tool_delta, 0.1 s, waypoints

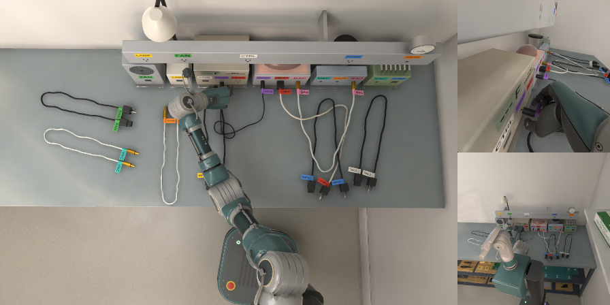R -19 1233 406, 10 85 51, 99 -11 -3, 18, tips 16 24 124, 15 70 126, 6 44 71, -10 41 61, -21 39 56. Base. Camera 2125, 0 99 13, 100 0 0

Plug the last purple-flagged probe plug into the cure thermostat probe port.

R499500501494498492501t500500500i500500500m500500501r500498503l500500503 B500500500
